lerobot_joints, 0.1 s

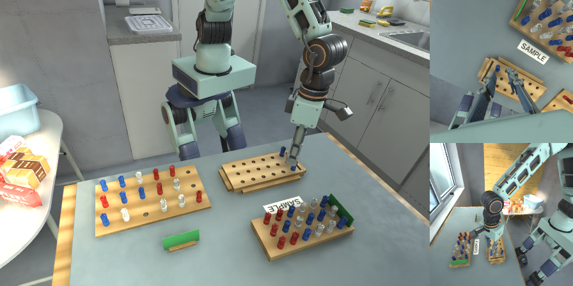R joints 21 31 19 104 -14 46 -25, 513 -52 98, 0 0 -100, 50 -87 1, 30. Torso joints 349. Base. Camera 828 -549 563, -63 46 -63, 56 83 4
{"j1.pos": 20.9, "j2.pos": 31.5, "j3.pos": 19.0, "j4.pos": 104.1, "j5.pos": -13.8, "j6.pos": 46.4, "j7.pos": -25.1, "grip.pos": 22, "t1.pos": 348.9, "forward.pos": 0.0, "left.pos": 0.0, "turn_left.pos": 0.0}

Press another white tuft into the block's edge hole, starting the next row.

{"j1.pos": 25.8, "j2.pos": 30.6, "j3.pos": 18.8, "j4.pos": 104.0, "j5.pos": -13.0, "j6.pos": 47.4, "j7.pos": -30.7, "grip.pos": 22, "t1.pos": 348.9, "forward.pos": 0.0, "left.pos": 0.1, "turn_left.pos": 0.0}
